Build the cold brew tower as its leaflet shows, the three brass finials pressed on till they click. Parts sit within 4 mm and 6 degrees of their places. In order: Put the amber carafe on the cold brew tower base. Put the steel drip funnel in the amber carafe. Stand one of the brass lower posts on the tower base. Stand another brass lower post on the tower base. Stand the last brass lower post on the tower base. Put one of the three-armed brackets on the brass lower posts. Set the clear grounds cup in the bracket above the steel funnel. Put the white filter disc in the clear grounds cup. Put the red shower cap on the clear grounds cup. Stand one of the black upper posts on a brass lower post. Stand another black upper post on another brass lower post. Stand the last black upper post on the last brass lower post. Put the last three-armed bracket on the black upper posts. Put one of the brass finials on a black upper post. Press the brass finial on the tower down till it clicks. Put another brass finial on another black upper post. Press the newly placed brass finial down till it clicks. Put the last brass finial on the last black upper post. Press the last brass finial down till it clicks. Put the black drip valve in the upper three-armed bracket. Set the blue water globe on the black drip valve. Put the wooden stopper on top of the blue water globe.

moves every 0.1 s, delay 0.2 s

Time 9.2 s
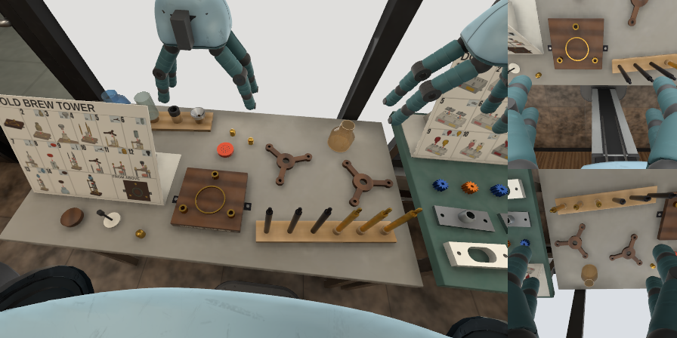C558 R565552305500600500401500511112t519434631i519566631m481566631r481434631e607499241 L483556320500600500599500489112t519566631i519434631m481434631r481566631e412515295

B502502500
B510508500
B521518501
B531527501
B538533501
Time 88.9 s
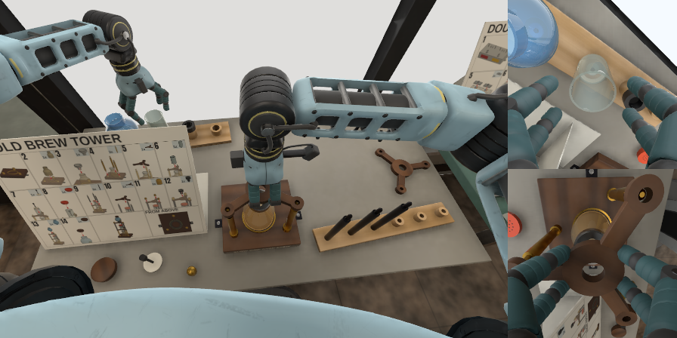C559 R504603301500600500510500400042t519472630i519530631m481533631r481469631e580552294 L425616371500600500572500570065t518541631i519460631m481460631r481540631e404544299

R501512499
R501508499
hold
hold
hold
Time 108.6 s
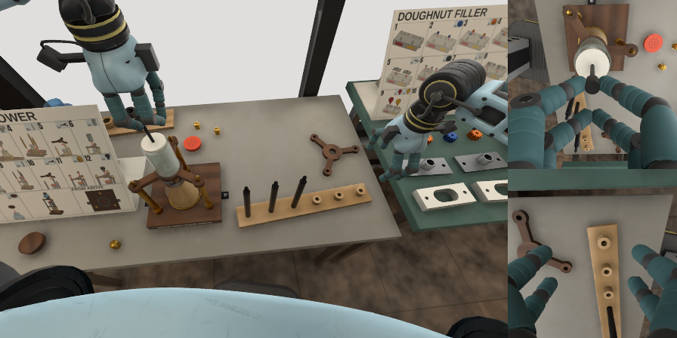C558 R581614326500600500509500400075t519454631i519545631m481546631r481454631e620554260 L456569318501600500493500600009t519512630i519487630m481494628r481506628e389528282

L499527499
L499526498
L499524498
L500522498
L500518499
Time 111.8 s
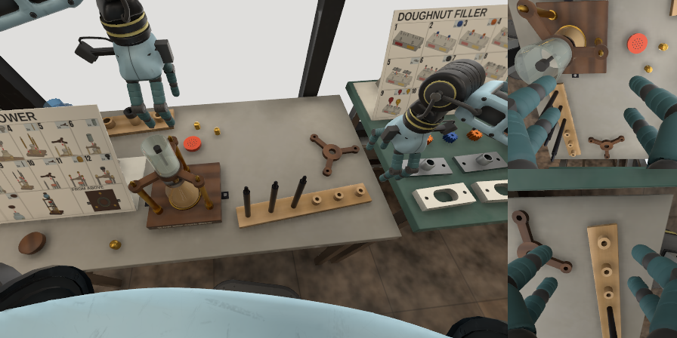C558 R581614326500600500509500400075t519454631i519545631m481546631r481454631e620554260 L455578337501600499493502600069t519543631i519458631m481458631r481542631e394530288

L491557544
L490564536
L490568529
L490571523
L491572520502500501500
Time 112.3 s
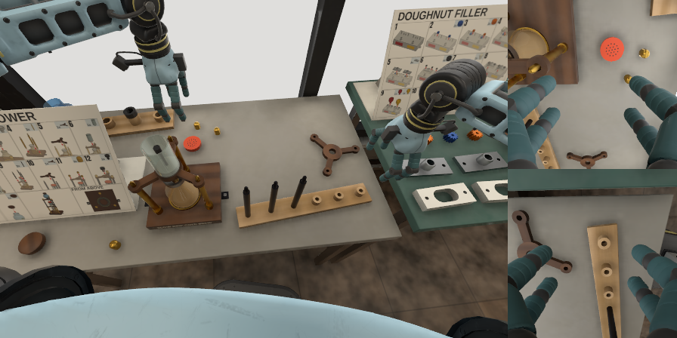C559 R581614326500600500509500400075t519454631i519545631m481546631r481454631e620554260 L453598356501600498493502600069t519543631i519457631m481458631r481542631e403536297

L491573517
L493570514
L494566510
L496557506
L498546502
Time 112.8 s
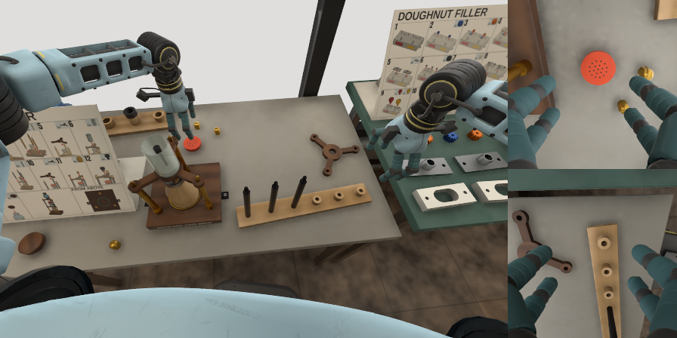C559 R581614326500600500509500400075t519454631i519545631m481546631r481454631e620554260 L449626365500600499493501600069t519543631i519457631m481458631r481542631e410548302

L499531499
L499518498
hold
hold
hold
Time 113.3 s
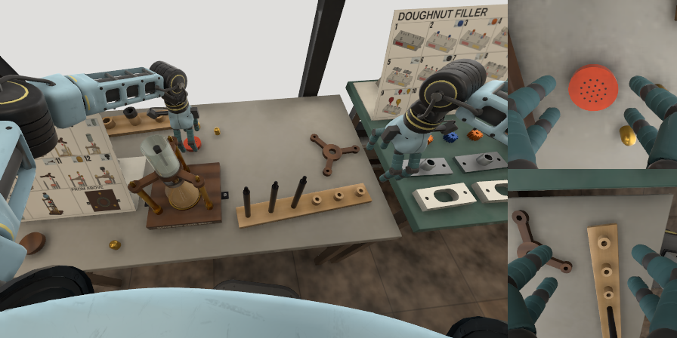C559 R581614326500600500509500400075t519454631i519545631m481546631r481454631e620554260 L449641366500600499493501600069t519543631i519457631m481458631r481542631e414557304

hold
L500505500t500496500i500505500m500505500r500495500
L500510500
L499513500t500496500i500505500m500505500
L499513499t500495500i500505500m500505500r500495500
L499510499t500495500i500505500m500505500r500495500
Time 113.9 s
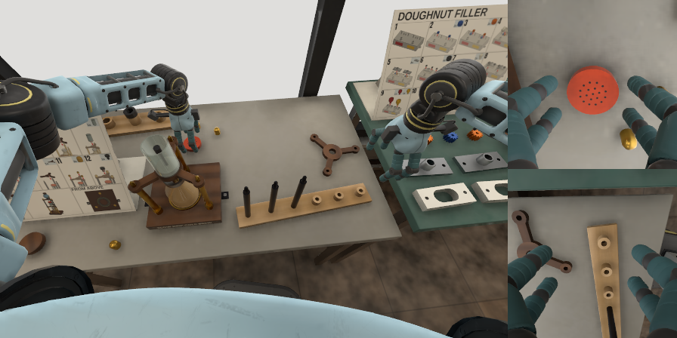C558 R581614326500600500509500400075t519454631i519545631m481546631r481454631e620554260 L449643366500600500493500600064t519540631i519460631m481460631r481539631e415558304

L500507499t500495500i500505500m500505500r500495500
L500504499t500495500i500505500m500505500r500495500
Lt500495500i500505500m500505500r500495500
Lt500495500i500505500m500505500r500495500
Lt500495500i500505500m500505500r500495500
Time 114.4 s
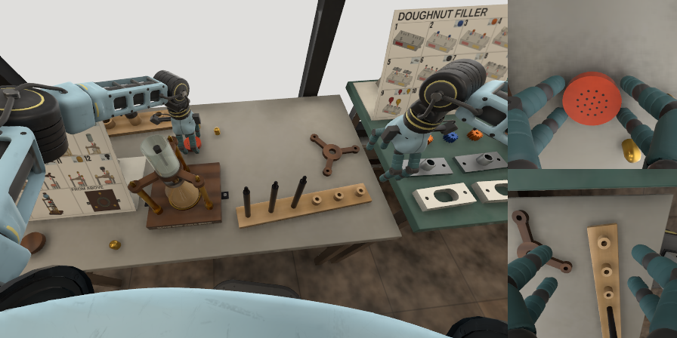C559 R581614326500600500509500400075t519454631i519545631m481546631r481454631e620554260 L449647366500600500493500600051t519533631i519467631m481467631r481533631e416560304

Lt500499500i500505500m500500499r500499500
Lt500497499i500505499m500505499r500495499
Lt500492498i500511497m500512497r500488497
L500498499t500488497i500517495m500518496r500482495e503497502
L500492499
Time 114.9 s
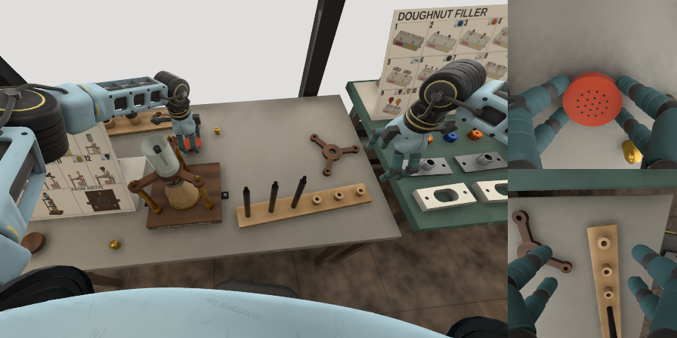C559 R581614326500600500509500400075t519454631i519545631m481546631r481454631e620554260 L449648366500600500493500600043t519530631i519471631m481469631r481530631e416560304

L500483499
L500470497r500483496
L500459495
L501447492i500516496
L501439488
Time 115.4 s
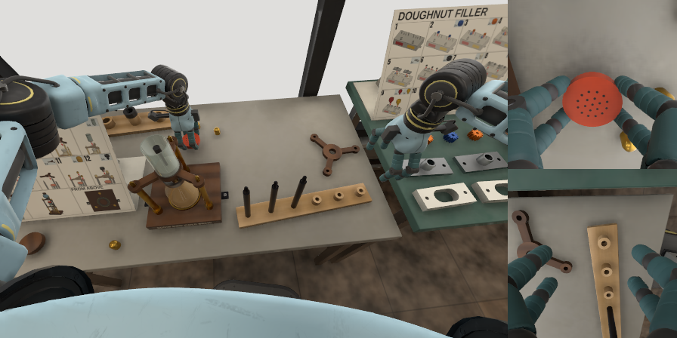C559 R581614326500600500509500400075t519454631i519545631m481546631r481454631e620554260 L449642366500600500493500600040t519528631i519472631m481471631r481529631e415557304

L502433485
L502431483
L502431481
L502431479
L502433475e486472487
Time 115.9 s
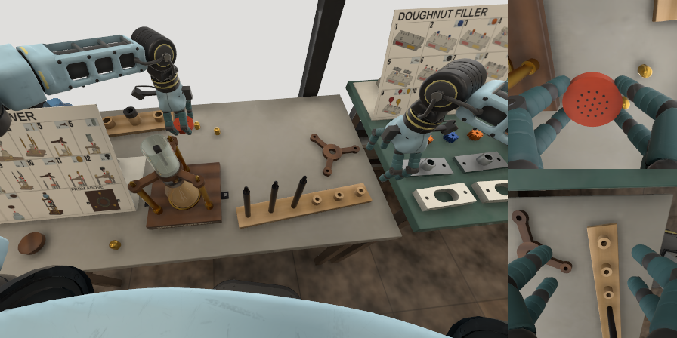C559 R581614326500600500509500400075t519454631i519545631m481546631r481454631e620554260 L449617361500600501493499600040t519528631i519472631m481471631r481529631e406545300

L502435470
L503439463
L502443457
L502449450
L501456444
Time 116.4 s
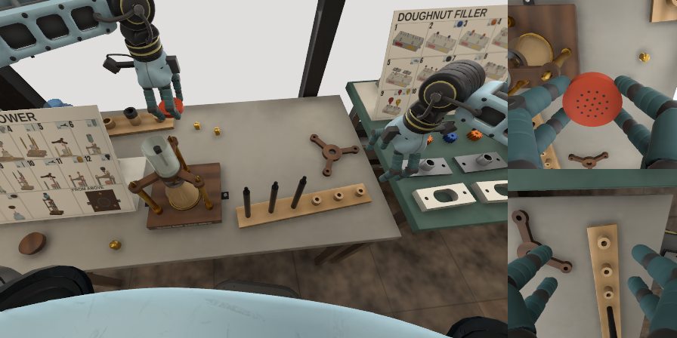C559 R581615326500600500509500400075t519454631i519545631m481546631r481454631e620554260 L451591350500600501493499600040t519528631i519472631m481471631r481529631e399535294

L501463440
L500471439
L500483443
L500496451
L500509466
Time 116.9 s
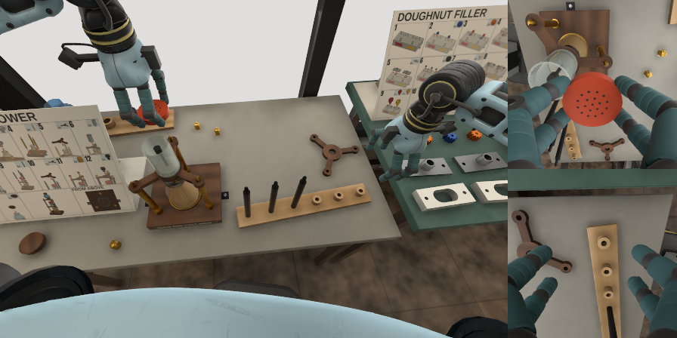C558 R581615326500600500509500400075t519454631i519545631m481546631r481454631e620554260 L451576328500600501493499600040t519528631i519472631m481471631r481529631e390531284

L500516480e494503492
L500515491e498502497
hold
hold
hold
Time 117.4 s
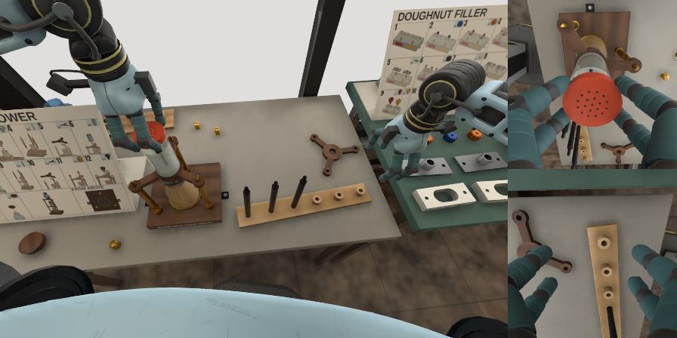C558 R581614326500600500509500400075t519454631i519545631m481546631r481454631e620554260 L451579318500600500493500600040t519528631i519472631m481471631r481529631e386533279

hold
L500502498
L500504498
L500507498
L500509498
L500510498
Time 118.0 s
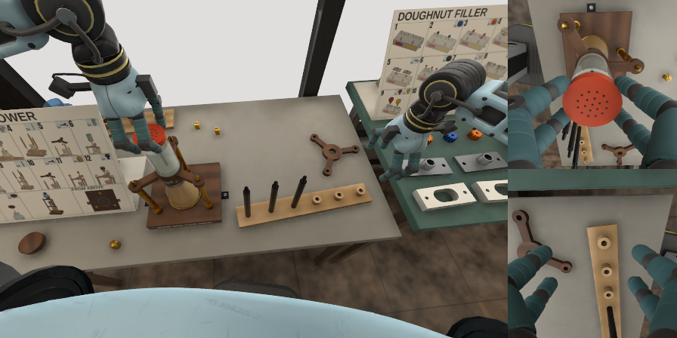C558 R581614326500600500509500400075t519454631i519545631m481546631r481454631e620554260 L451580317500600500493500600040t519528631i519472631m481471631r481529631e386533278

L500510498
hold
hold
L500501499
hold
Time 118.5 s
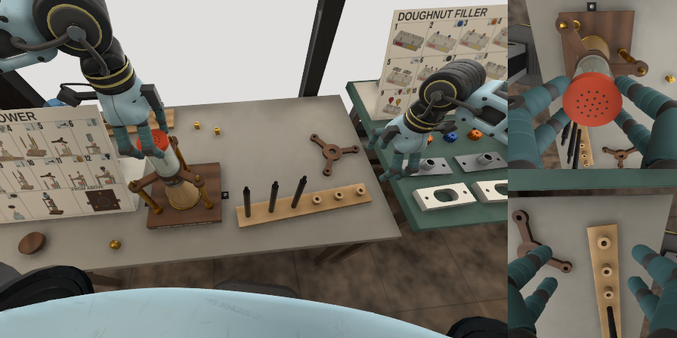C558 R581614326500600500509500400075t519454631i519545631m481546631r481454631e620554260 L451584317500600500493500600040t519528631i519472631m481471631r481529631e385534278

hold
Lt500495499i500508498m500508498r500491498
Lt500501500i500500501m500499500r500501500
L499499499t500502500i500498500m500498500r500502500
L499497499t500504500i500496500m500496500r500504500
L499490499t500510500i500490499m500490500r500510500
L499482499t500514500i500486500m500486500r500514500
L505473498500499500500t499510500i500490500m500490500r500510500
L513469496m500495500
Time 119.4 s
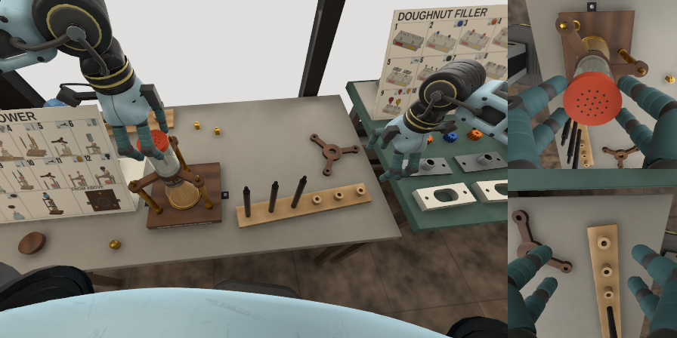C558 R581614326500600500509500400075t519454631i519545631m481546631r481454631e620554260 L451583317500600500493500600050t519533631i519467631m481466631r481533631e385534278

L529478492500498500500r500501500
L544491488500497500500
L557506485500495500500e535481533
L564516484500494500500e542482536
L566522483500493499500e549485537
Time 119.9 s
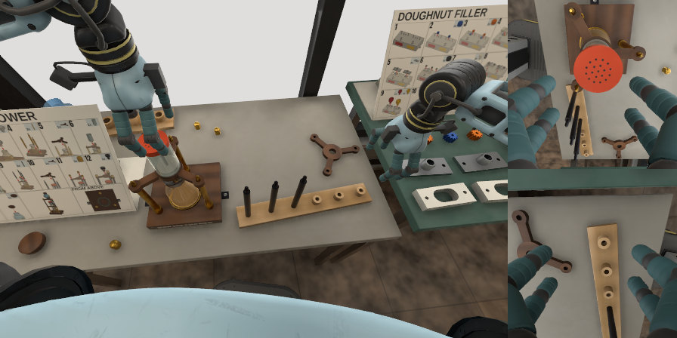C558 R581614326500600500509500400075t519454631i519545631m481546631r481454631e620554260 L459574315500600500491500600070t518543631i519457631m481457631r481543631e390529283

L567525482500493499500e554489536
L567526481500493499500
L565529481500494499500
L555536484500495498500
L541542487500496498500
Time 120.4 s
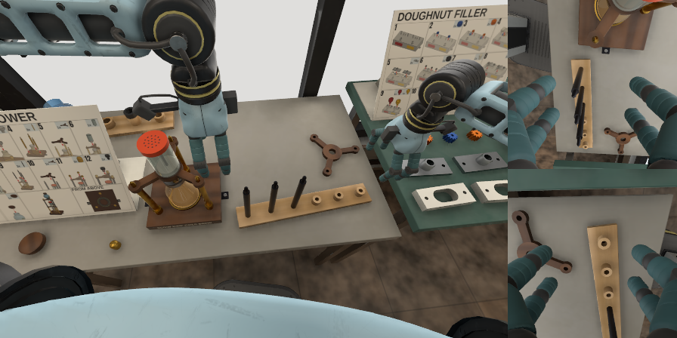C558 R581614326500600500509500400075t519454631i519545631m481546631r481454631e620554260 L485582309499600500482500598070t518543631i519457631m481457631r481543631e410523298

L524541492500497498500
L510534495
L502523497
L500512498501499499500
hold
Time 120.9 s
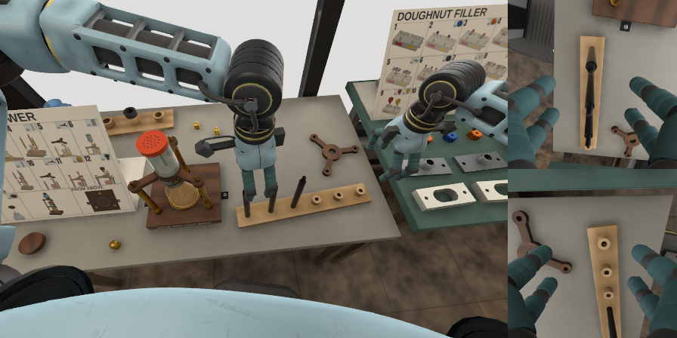C558 R581614326500600500509500400075t519454631i519545631m481546631r481454631e620554260 L500597305499600499476500597070t518543631i519457631m481457631r481543631e426527305

hold
hold
hold
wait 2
L498500499
L497500499
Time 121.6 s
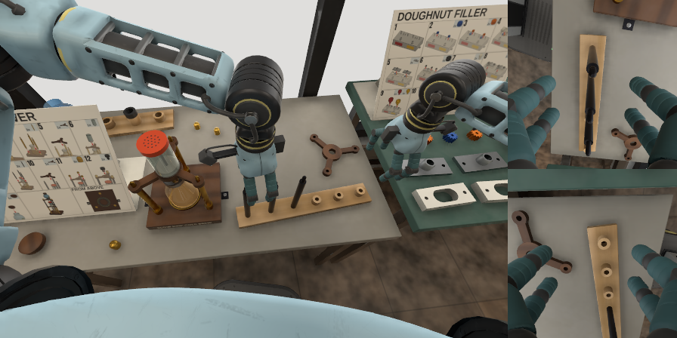C558 R581614326500600500509500400075t519454631i519545631m481546631r481454631e620554260 L501600305500600500475500597070t518543631i519457631m481457631r481543631e426528306

hold
hold
L499499499
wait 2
L500513499t500487500i500512500m500513500r500488500
L500526499
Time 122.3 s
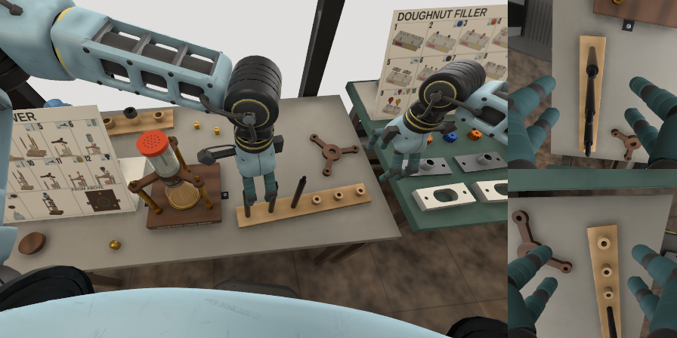C558 R581614326500600500509500400075t519454631i519545631m481546631r481454631e620554260 L500600305500600500475500597070t518543631i519457631m481457631r481543631e426528306

L499533499t500488500i500512500m500512500r500488500
L499532499t500488500i500512500m500512500r500488500
L499526499500501499500t500488500i500512500m500512500r500488500
L499519498t500488500i500512500m500512500r500488500
L499511498t500488500i500512500m500512500r500488500
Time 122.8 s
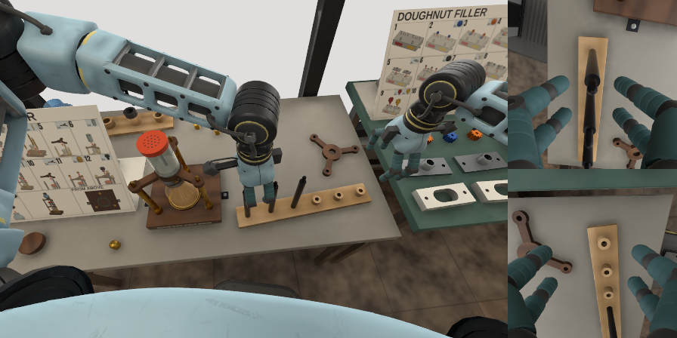C558 R581614326500600500509500400075t519454631i519545631m481546631r481454631e620554260 L501610305500600500475500597038t518526631i519472631m481472631r481528631e427532307

L499505499t500499500i500504500m500504500r500496500
Lt500495498i500509497m500508497r500491497
Lt500489496i500517494m500516494r500483494
Lt500483493i500524489m500523489r500476489
Lm500519491
